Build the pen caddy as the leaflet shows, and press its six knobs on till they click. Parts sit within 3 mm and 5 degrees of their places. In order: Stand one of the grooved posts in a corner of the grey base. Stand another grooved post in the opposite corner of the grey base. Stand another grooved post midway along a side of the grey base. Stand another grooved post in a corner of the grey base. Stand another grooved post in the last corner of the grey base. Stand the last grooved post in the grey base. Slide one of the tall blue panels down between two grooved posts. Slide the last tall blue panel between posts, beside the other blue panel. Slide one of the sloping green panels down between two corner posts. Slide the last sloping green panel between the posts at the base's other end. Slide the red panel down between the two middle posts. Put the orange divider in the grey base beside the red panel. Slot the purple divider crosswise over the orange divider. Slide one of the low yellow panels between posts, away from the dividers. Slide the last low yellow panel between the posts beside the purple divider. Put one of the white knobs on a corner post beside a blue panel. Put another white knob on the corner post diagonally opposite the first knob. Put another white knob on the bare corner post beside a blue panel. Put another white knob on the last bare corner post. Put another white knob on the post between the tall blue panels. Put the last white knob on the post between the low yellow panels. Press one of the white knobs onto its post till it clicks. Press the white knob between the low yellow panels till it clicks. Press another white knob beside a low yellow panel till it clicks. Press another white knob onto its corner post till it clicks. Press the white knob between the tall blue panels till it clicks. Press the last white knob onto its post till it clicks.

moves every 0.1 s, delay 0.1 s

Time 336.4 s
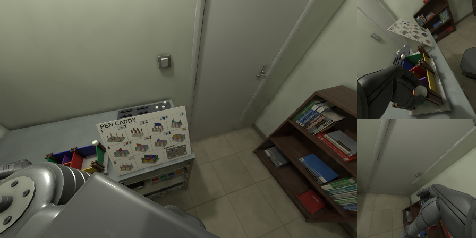C548 R609529314500600500539500592081t513490603i518589604m503590605r489590602l476588586e610502219 L347639289501600502423502437017t513477604i520446605m505448605r492464547l482465543e381563240 E523549

hold
L501499499
L501500499t501491498i499505499m500503499
L500501499t499500500i500501500m500501500
Lt500501500i500499500m500499500
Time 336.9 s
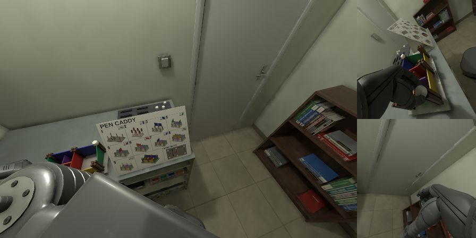C548 R609529314500600500539500592081t513490603i518589604m503590605r489590602l476588586e610502219 L347639289501600502423502437017t513477604i520446605m505448605r492464547l482465543e381564240 E523549

L500501499500500499500t500501500i500498500m500498500
L501496499t500502500i500498500m500498500
L501488499t500502500i500497500m500497500
L501481499t500508500i500492500m500490500r500502502l500500502
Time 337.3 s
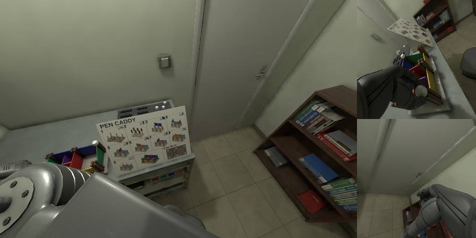C548 R609529314500600500539500592081t513490603i518589604m503590605r489590602l476588586e610502219 L347640289502600502423502437021t513479605i521444606m505446605r492464547l482465543e381564240 E523549

L501477499t500506500m500491500r500501502l500501503
L501481499t500504500i499495500r500502506l500502505
L501487499r500500504
Lr500501503l500500503
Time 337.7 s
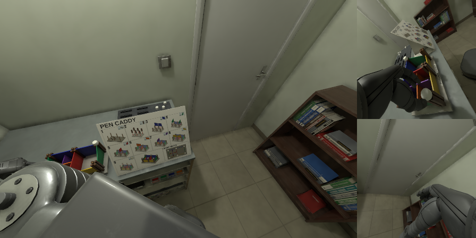C548 R609529314500600500539500592081t513490603i518589604m503590605r489590602l476588586e610502219 L347634289502600501423502437036t513485605i521436606m505437605r492465550l482466546e381560238 E523549

Lr500500502l501500501
Ll501500501
Lr500500502l500500501
Ll500500501 B500500499
Ll500500501 B504501490
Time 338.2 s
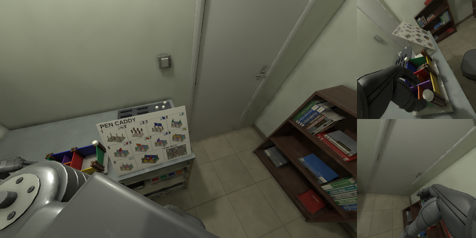C548 R609529314500600500539500592081t513490603i518589604m503590605r489590602l476588586e610502219 L347632289502600501423503437036t513485605i520436606m505437605r492466554l482467549e381560238 E523549

Lr500500501 B510502474
B517504456
B522505443
B525505436
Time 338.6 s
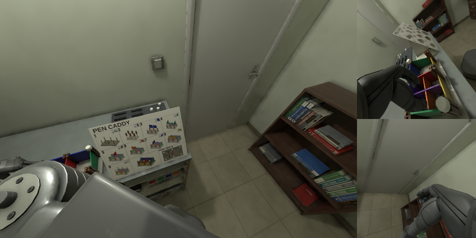C548 R610529314500600500539500592081t513490603i518589604m503590605r489590602l476588586e611502221 L347632290502600502423503437036t513485605i520436606m505437605r492466555l482467550e382560240 E523549

L502500502 B525504436
B522504442
B517504454
B511502471
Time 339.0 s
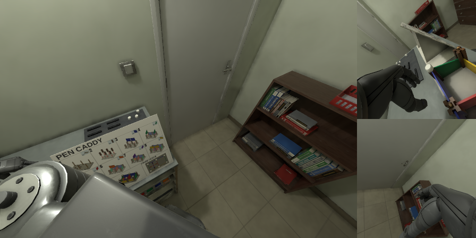C549 R610530314500600499539500592081t513490603i518589604m503590605r489590602l476588586e611502218 L347632289502600501423502437036t513485605i520436606m505437605r492466555l482467550e381559236 E523549

hold
hold
hold
hold
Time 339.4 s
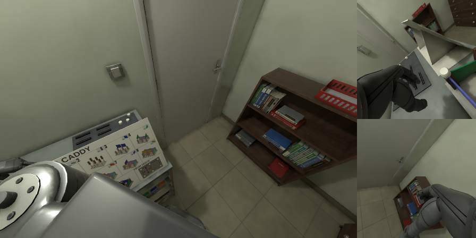C549 R609529314500600500539500592081t513490603i518589604m503590605r489590602l476588586e610502219 L347632288502600501423502437036t513485605i520436606m505437605r492466555l482467550e381560237 E523549

hold
hold
hold
hold
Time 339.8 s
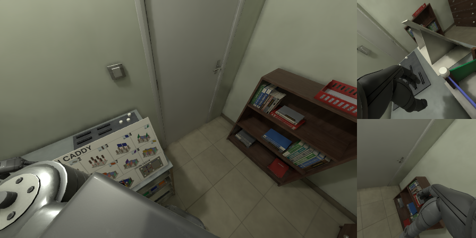C548 R609529314500600500539500592081t513490603i518589604m503590605r489590602l476588586e610502219 L347632289502600501423503437036t513485605i520436606m505437605r492466555l482467550e381560238 E523549

hold
L504499507500497500500
L508499519500494500500
L515499535500489500500
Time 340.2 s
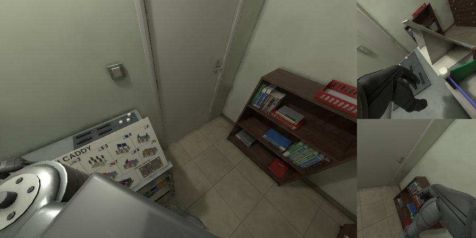C548 R609529314500600500539500592081t513490603i518589604m503590605r489590602l476588586e610502220 L347632290502600502423503436036t513485605i520436606m505437605r492466555l482467550e381560238 E523549

L520499548500485500500
L524499557500482500500e497491512
L526499562500481501500
L527500564500480501500
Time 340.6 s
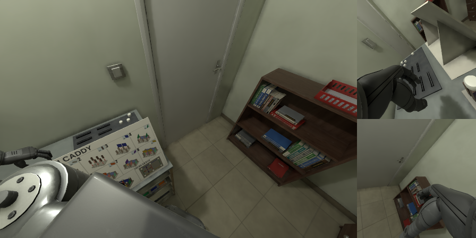C548 R609529314500600500539500592081t513490603i518589604m503590605r489590602l476588586e610502219 L352632303502600501433502426036t513485605i520436606m505437605r492466555l482467550e381558240 E523549

L528501564501479500500
L529503564501479500500
L530504563501480500500
L531507562501480500500
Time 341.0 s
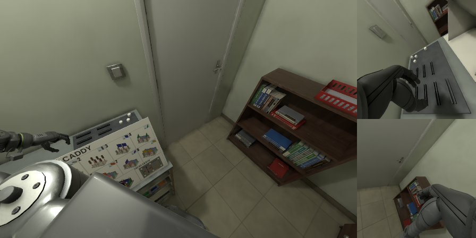C548 R609529314500600500539500592081t513490603i518589604m503590605r489590602l476588586e610502219 L361633324501600501452501412036t513485605i520436606m505437605r492466555l482467550e379555248 E523549

L532509561500480501500
L533511560500480501500
L535513559500481501500
L536515558501481501500
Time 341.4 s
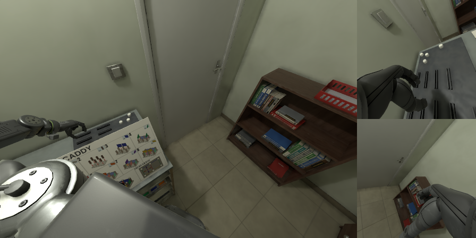C548 R609529314500600500539500592081t513490603i518589604m503590605r489590602l476588586e610502219 L370636344500600500472500404036t513485605i520436606m505437605r492466555l482467550e379552263 E523549

L538518557501481500500
L540521555501482499500
L540523553501482499500
L539523553501482500500
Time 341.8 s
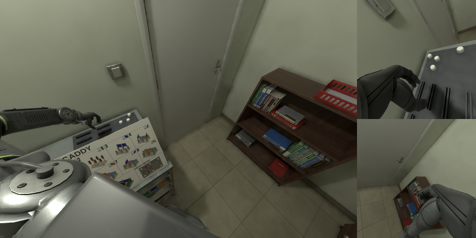C549 R609529314500600500539500592081t513490603i518589604m503590605r489590602l476588586e610502219 L382641363500600499493499400036t513485605i520436606m505437605r492466555l482467550e384551282 E523549

L536521553501481500500
L531523549501483501500
L526525542501485501500
L518526528501490501500
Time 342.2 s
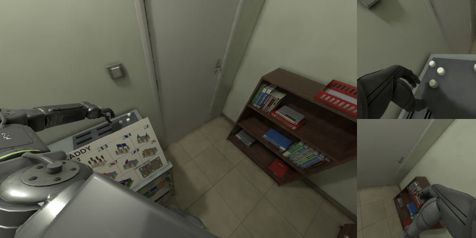C549 R609529314500600500539500592081t513490603i518589604m503590605r489590602l476588586e610502219 L394649380501600499513499401036t513485605i520436606m505437605r492466555l482467550e391563295 E523549

L510525514
L503518504
hold
hold
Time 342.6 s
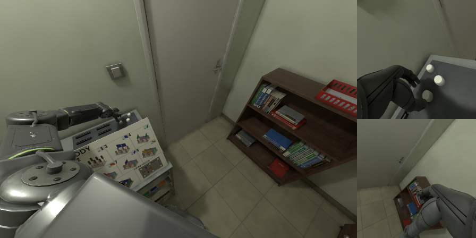C549 R609529314500600500539500592081t513490603i518589604m503590605r489590602l476588586e610502218 L398657387501600500521500402036t513485605i520436606m505437605r492466555l482467550e397571302 E523549

hold
hold
L500504499500500501500
L500509498
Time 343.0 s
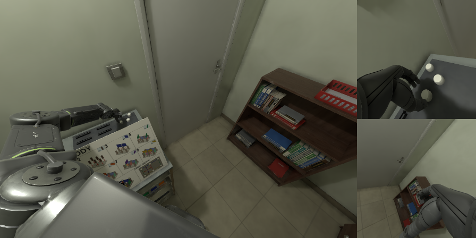C549 R609529314500600500539500592081t513490603i518589604m503590605r489590602l476588586e610502219 L398658388500600500521500402036t513485605i520436606m505437605r492466555l482467550e398572303 E523549

L500515498
L500517498
L501515499
L501510499
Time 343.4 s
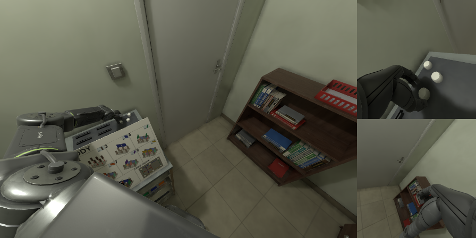C549 R609529314500600500539500592081t513490603i518589604m503590605r489590602l476588586e610502219 L398662388500600500521500402036t513485605i520436606m505437605r492466555l482467550e400575303 E523549

L501506499
L500502498
hold
hold
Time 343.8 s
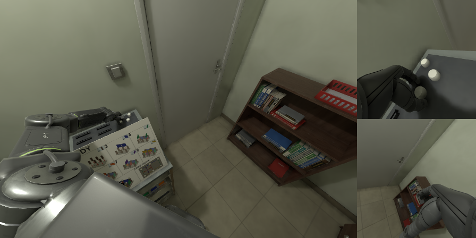C549 R609529314500600500539500592081t513490603i518589604m503590605r489590602l476588586e610502218 L398665388500600500521500402036t513485605i520436606m505437605r492466555l482467550e401577304 E523549

hold
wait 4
L501498498
hold
hold
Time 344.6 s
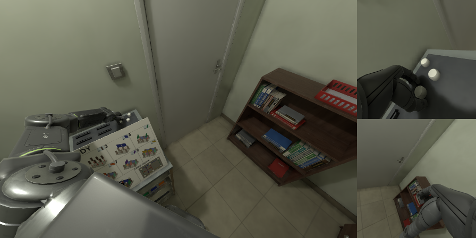C549 R609529314500600500539500592081t513490603i518589604m503590605r489590602l476588586e610502218 L398665388500600500521500402036t513485605i520436606m505437605r492466555l482467550e401577304 E523549

hold
Lt500497500i500504500m500503500
L500499499t500495500i500506500m500505500
L500500499t500495500i500506500m500505500
Lt500495500i500507500m500505500
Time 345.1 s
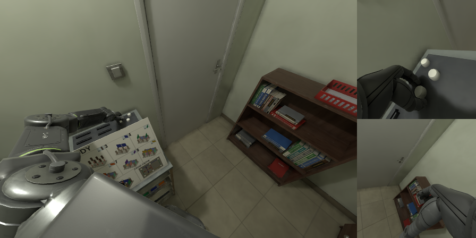C549 R609529314500600500539500592081t513490603i518589604m503590605r489590602l476588586e610502219 L398665387500600500521500402031t513483605i520439606m505439605r492466555l482467550e401577304 E523549

Lt500495500i500507500m500506500
Lt500495500i500507500
Lt500500499i500502500m500506500
Lt500498499i500504499m500501499
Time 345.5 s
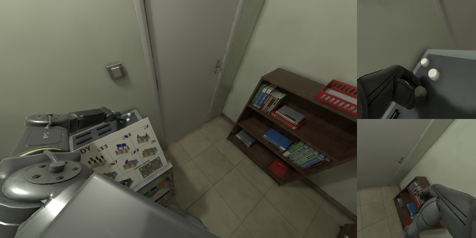C549 R609529314500600500539500592081t513490603i518589604m503590605r489590602l476588586e610502219 L398665388500600500521500402021t512479605i520446606m505445606r492466555l482467550e401577304 E523549

Lt501491498i499506498m500503498r500500499
Lt502483496i499508497m500505497r500500497l500500498
Lt502484496l501500498
hold
